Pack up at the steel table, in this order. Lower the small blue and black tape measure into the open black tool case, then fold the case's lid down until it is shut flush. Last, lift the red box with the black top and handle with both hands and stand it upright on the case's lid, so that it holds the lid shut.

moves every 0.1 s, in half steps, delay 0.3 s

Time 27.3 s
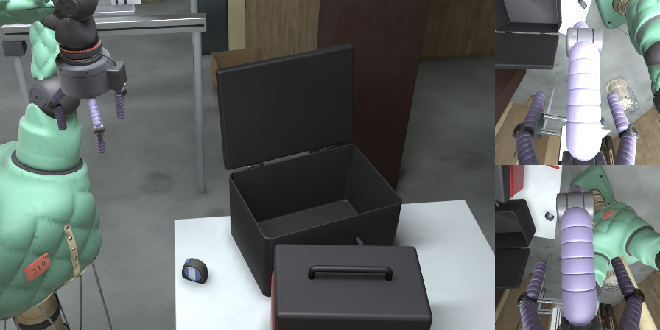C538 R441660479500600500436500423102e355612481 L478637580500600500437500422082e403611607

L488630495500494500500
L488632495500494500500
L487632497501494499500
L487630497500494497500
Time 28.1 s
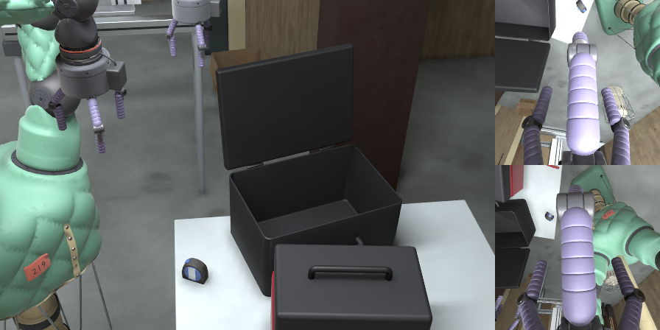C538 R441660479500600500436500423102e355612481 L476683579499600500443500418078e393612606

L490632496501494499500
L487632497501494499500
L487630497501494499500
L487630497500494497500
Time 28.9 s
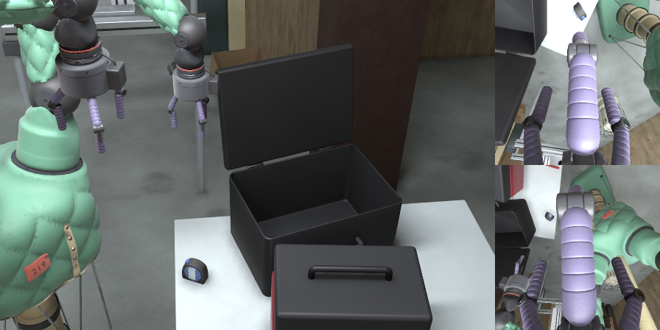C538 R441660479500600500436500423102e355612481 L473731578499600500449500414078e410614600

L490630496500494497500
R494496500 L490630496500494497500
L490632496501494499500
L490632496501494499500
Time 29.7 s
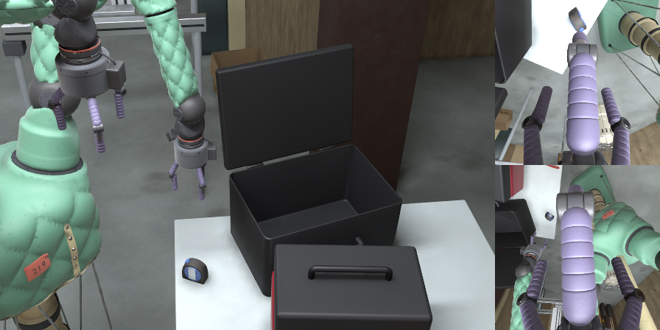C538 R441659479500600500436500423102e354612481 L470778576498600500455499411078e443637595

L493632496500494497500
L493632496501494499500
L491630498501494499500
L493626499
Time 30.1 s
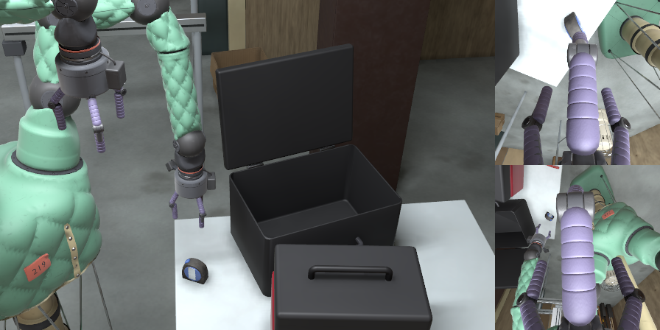C538 R441659479500600500436500423102e354612481 L469802576498600500459499409078e451658594

L493616499503496497500
L494600498503496497500e508602488
L496570499e509572492
L500536500
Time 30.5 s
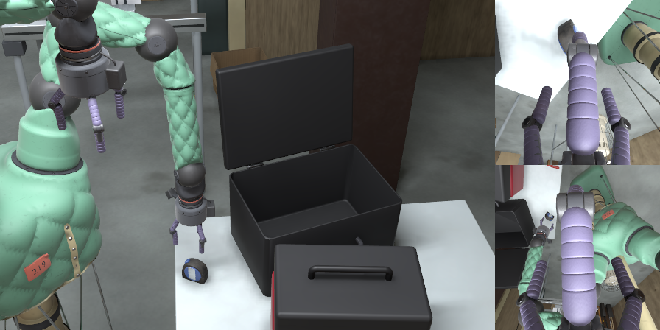C538 R441659479500600500436500423102e354612481 L467825575497600500462499408078e453680592

hold
hold
hold
hold
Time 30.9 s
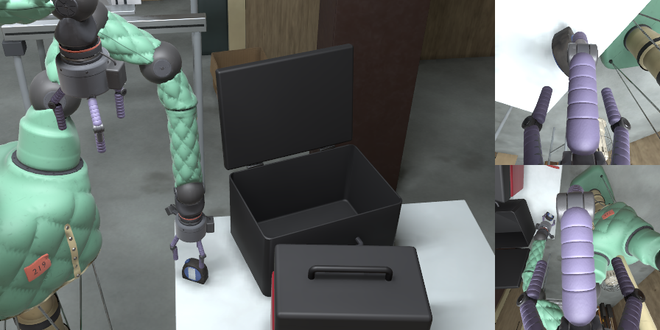C538 R441659479500600500436500423102e354612481 L467835575498600501463500407078e454689591

R497498500
hold
L497494500
hold
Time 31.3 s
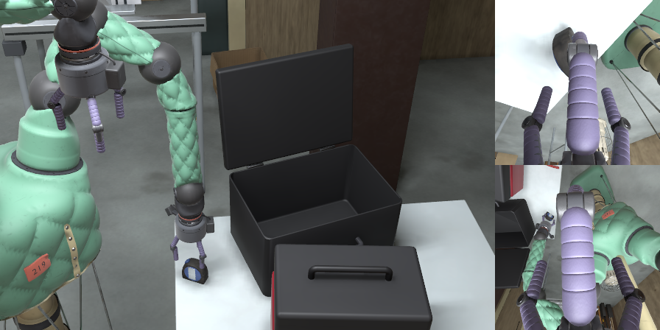C538 R441659479500600500436500423102e354612481 L467835575498600501463500407078e454689591

hold
hold
hold
L497522500
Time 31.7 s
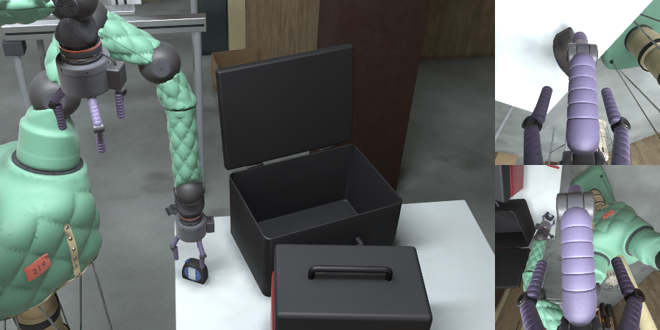C538 R441660479500600500436500423102e355612481 L467834575498600501463500407078e454688591

L497548500
L497574500
L500584500
L497584500
L497572500
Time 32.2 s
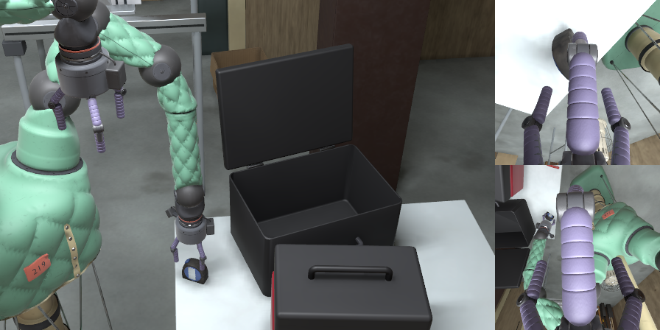C538 R441660479500600500436500423102e355612481 L467840575498600501463500407078e454696590

L497546500
hold
hold
hold
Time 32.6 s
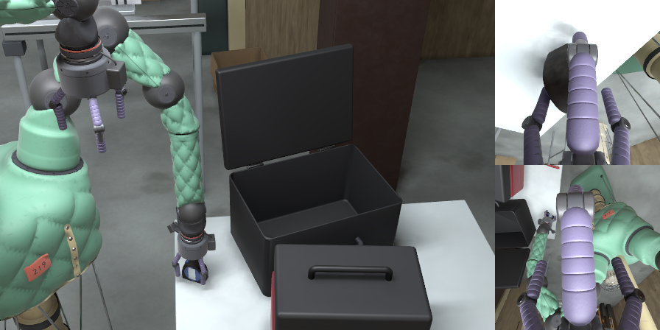C538 R441660479500600500436500423102e354612481 L467854575498600501463500407078e455709589

hold
L500496500500502500460
L500496500500502500460
L497498500500500500460
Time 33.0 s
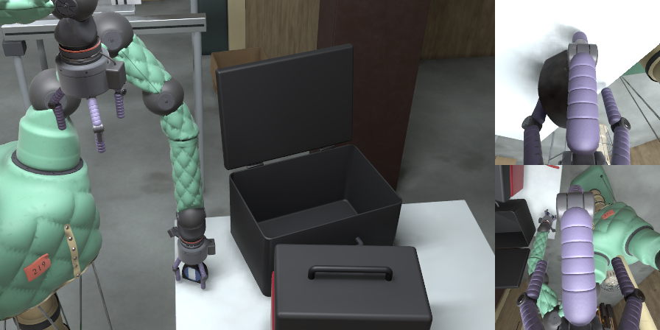C538 R441659479500600500436500423102e354612481 L467856575498600501463500407078e454710589

hold
L496498499500500500460
L499496499499500499460
L497496500500500500460
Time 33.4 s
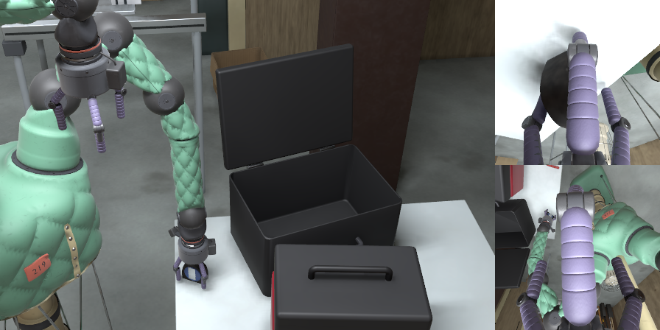C538 R441660479500600500436500423102e354612481 L467856575498600501462500407071e454710589

L499496501500500500490
L499492501500500500490
L497468500501500499490
L497438500501502499500
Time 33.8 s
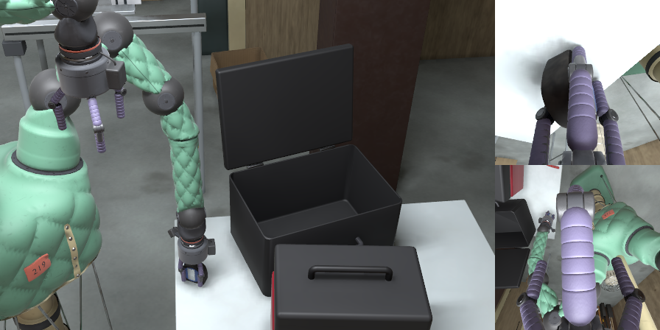C538 R441660479500600500436500423102e354612481 L467856575498600501462500407046e455710589

L499406499500504500500
L499384499500506500500
L499370499
L496364499500506500500
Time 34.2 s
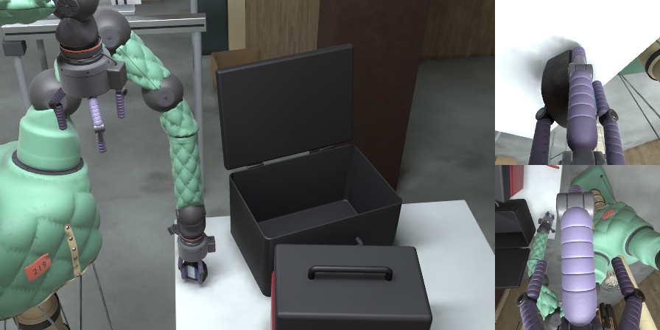C538 R441660479500600500436500423102e354612481 L467850575499600501462500408046e453702590

L497362500499506501500
L501362501499506501500e509372514
L512364505499506501500
L523368510500506503500
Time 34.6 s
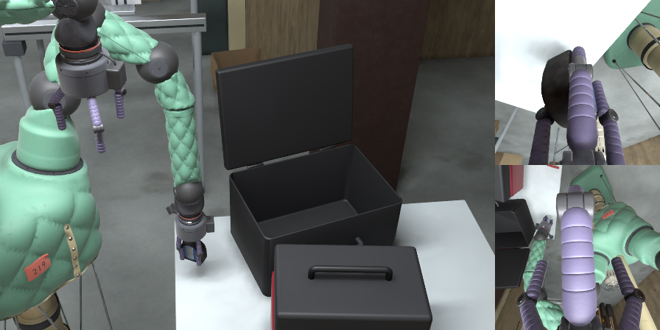C538 R441660479500600500436500423102e355612481 L467828575499600501459501409046e451680591

L544374517500506503500
L560384523500508503500
L581402529500508500500
L597422535500508500500
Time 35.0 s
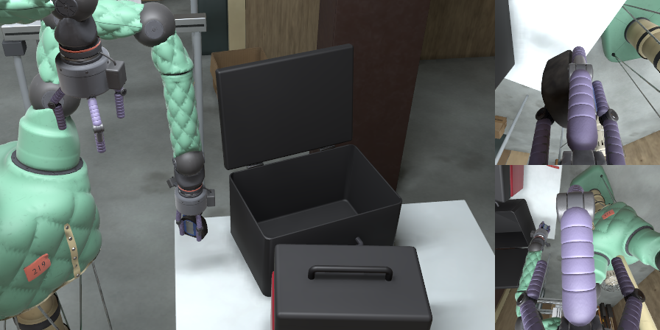C538 R441660479500600500436500423102e355612481 L470805576499600501455500410046e453658594

L610444541500508500500
L617464542500506500500
L620482545500506500500
L623492545500506500500
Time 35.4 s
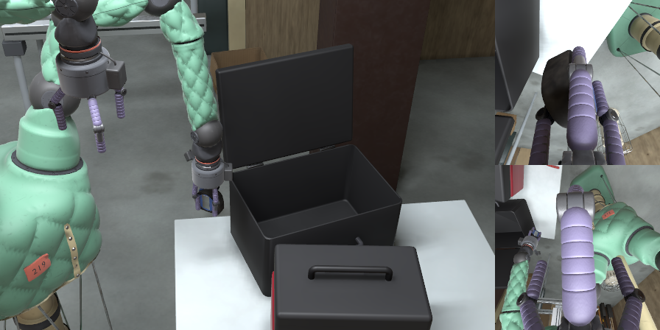C538 R441660479500600500436500423102e354612481 L485789582498600501451500413046e459646598

L625500546500506497500
L623506545500506497500
L618518545500506497500
L606532540501506499500
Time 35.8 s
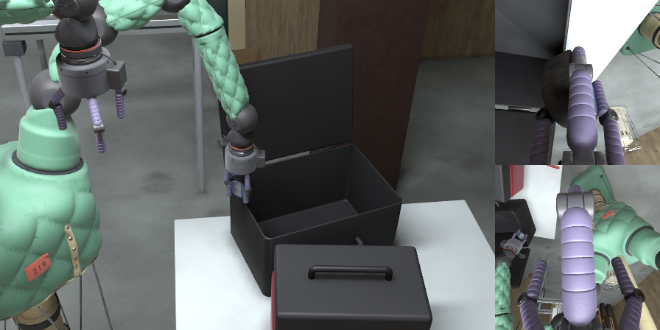C538 R441660479500600500436500423102e354612481 L507787589497600501448499414046e467650600

L580546530501506499500
L549554520
L522540509
hold
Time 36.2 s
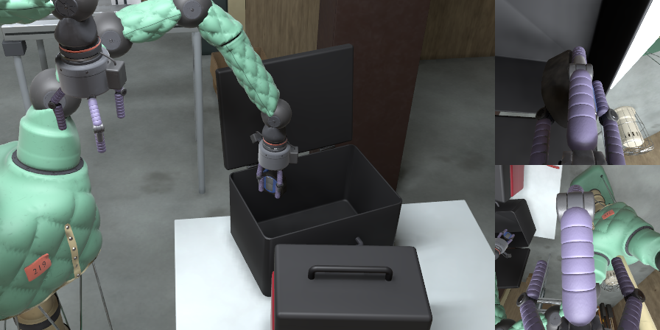C538 R441660479500600500436500423102e354612481 L527791597498600501445499416046e475663601

L499500501501502499500
hold
hold
L497522500
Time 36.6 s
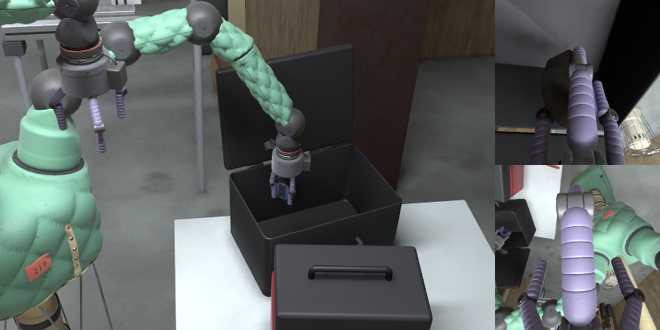C538 R441660479500600500436500423102e354612481 L532798599498600501444500417046e478669601

L499550499
L496584499
L497600500
L497614500
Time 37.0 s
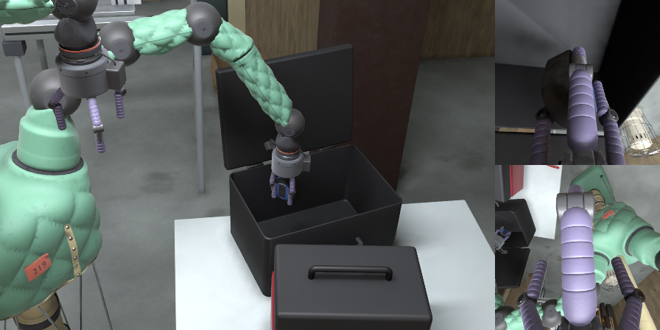C538 R441660479500600500436500423102e354612481 L532801599498600501444500417046e479672601

L496620499
L496624499
L497624500
L497624500
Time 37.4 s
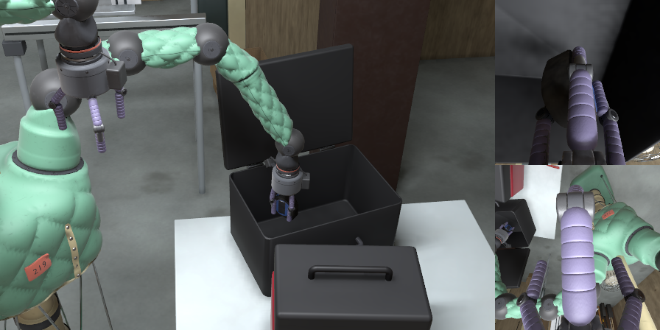C538 R441660479500600500436500423102e354612481 L532819599497600501444499417046e483689601

L497620500
L496598499
L497568500
L500534500
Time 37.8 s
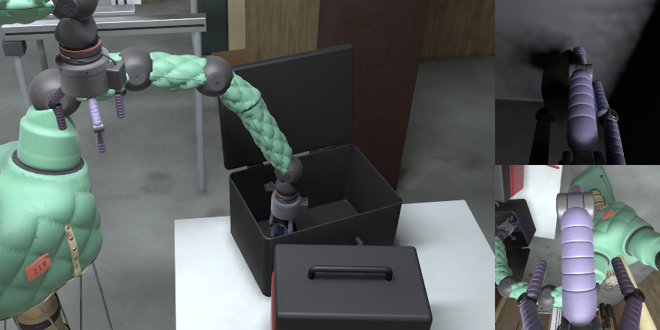C538 R441660479500600500436500423102e354612481 L532842599497600501443499418046e483712599

hold
L497498500
hold
hold
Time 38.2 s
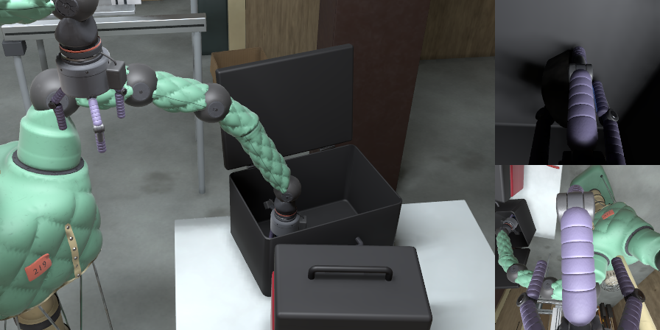C538 R441660479500600500436500423102e354612481 L532855599498600501444500417046e482722597

hold
hold
hold
L496494499
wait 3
L497494500500500500536
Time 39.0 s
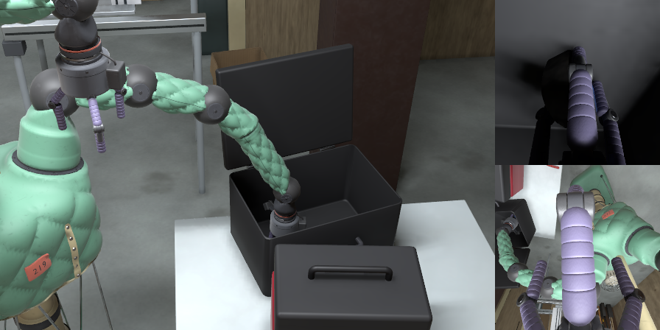C538 R441660479500600500436500423102e354612481 L532855599498600501443500418046e482722597

hold
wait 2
L497496500
hold
hold
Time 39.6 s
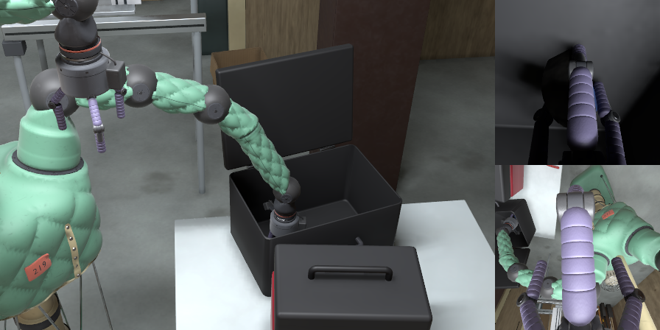C538 R441659479500600500436500423102e354612481 L532854599498600501444500417066e482722597

hold
L497492500
L497468500
L497440500500500497500
L499406499
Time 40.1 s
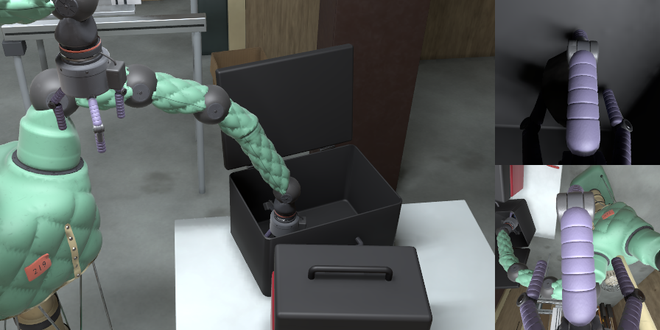C538 R441660479500600500436500423102e354612481 L532855599498600501443500417082e482722597

L497386497
L497372497
L496366499
L496362499497500500500
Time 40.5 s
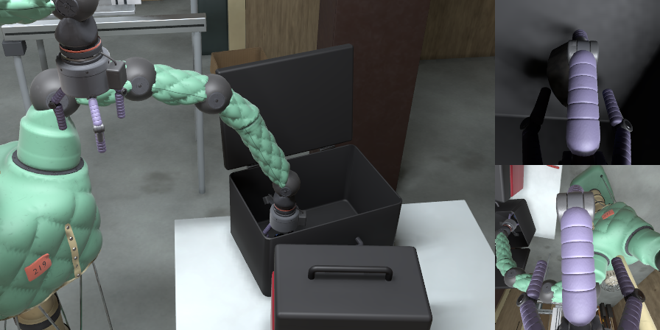C538 R441660479500600500436500423102e354612481 L532844599499600501443501418082e483707599

L496362502
L493362502
L492362503499502501500
L488362508
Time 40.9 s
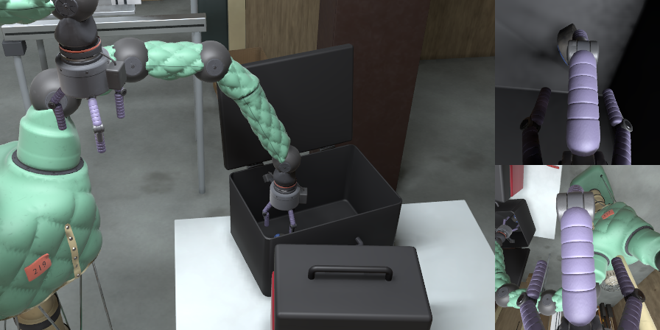C538 R441660479500600500436500423102e354612481 L532821599500600501443501418082e481685601

L485362511499502499500
L478364516
L474366520497502497500
L469368523
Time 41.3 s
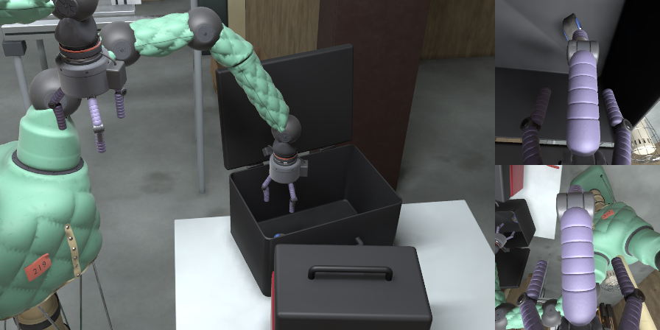C538 R441660479500600500436500423102e354612481 L531798600500600500443500418082e475665602

L466368526497502497500
L462370531
L458372535497502497500
L454376540496502499500
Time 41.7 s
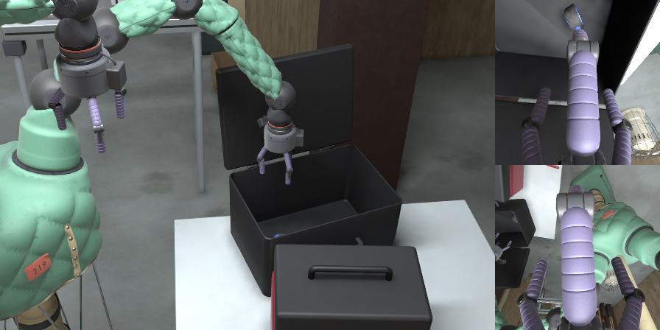C538 R441660479500600500436500423102e354612481 L527775603503600499442501418082e464647604

L450378541496502496500
L446382546496502496500
L442384550496502496500
L441386552496504496500
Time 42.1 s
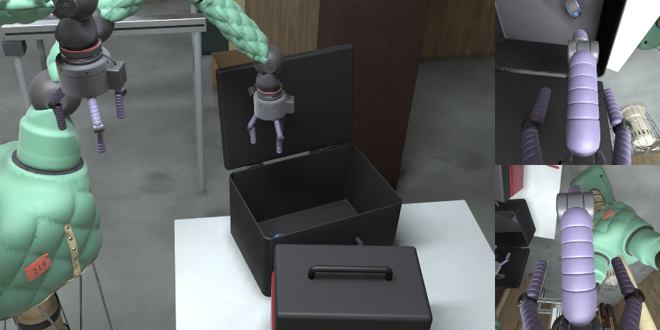C538 R441660479500600500436500423102e354612481 L520754609505600497441501419082e450632605

L440388553496504496500
L438388555496504496500
L435390555
L438388555497502497500
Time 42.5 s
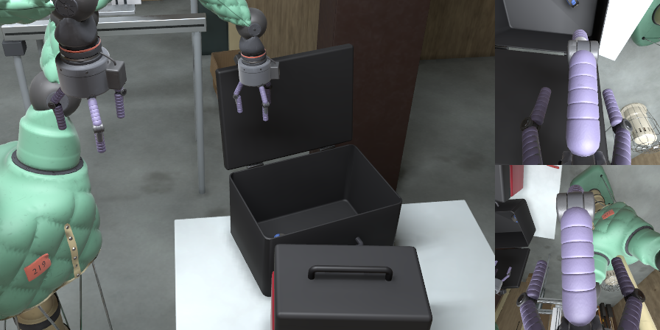C538 R441659479500600500436500423102e354612481 L511734618508600495440501420082e434621605

L435390555496504496500
L436398561496504496500
L435418568496504496500
L447472576497502497500
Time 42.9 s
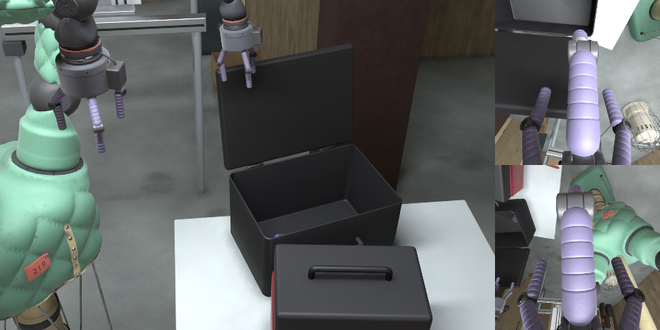C538 R441660479500600500436500423102e355612481 L500716628511599493439501421082e420614602

L458526578
L472560571
L481562558
L488540535
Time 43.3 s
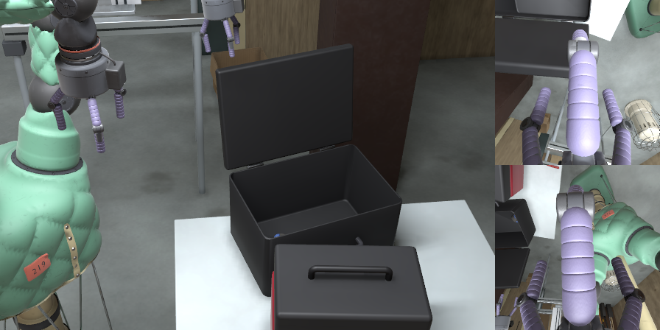C538 R441659479500600500436500423102e355612481 L490705639513599490437500422082e416612600

L490518515
L493502502
hold
hold
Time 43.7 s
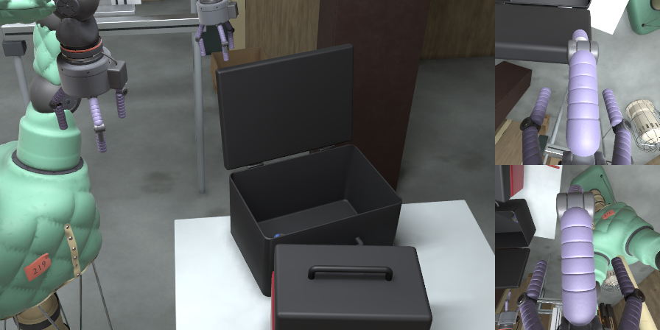C538 R441660479500600500436500423102e355612481 L488715649513599489437500422082e420615604

hold
hold
hold
hold
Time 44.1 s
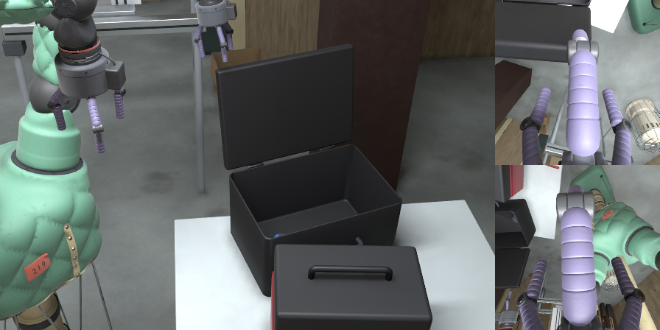C538 R441660479500600500436500423102e355612481 L487715649513599490437500422082e420615604

hold
L499518499
L503538497
L505560494
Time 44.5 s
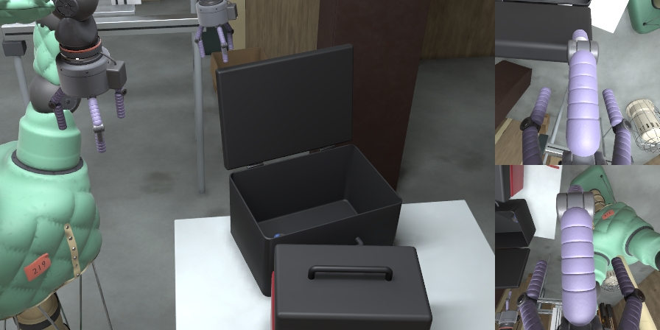C538 R441660479500600500436500423102e355612481 L487715649513599490437500422082e420615604

L507566493
L505566491
L505556488503500497500
L508530475510498495500
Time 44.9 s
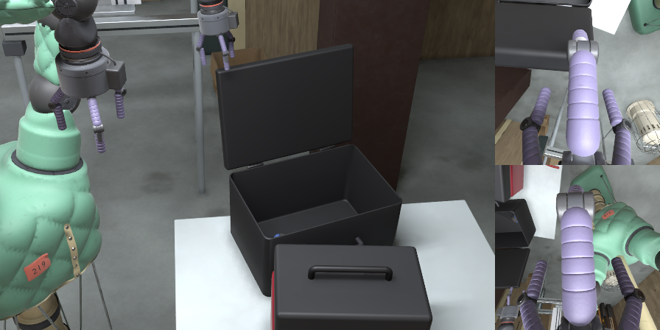C538 R441660479500600500436500423102e355612481 L489724648512599490437500422082e424617607

L511506457519496490500
L515490441526496488500
L517486432530496487500
L518488431533496487500e469476472
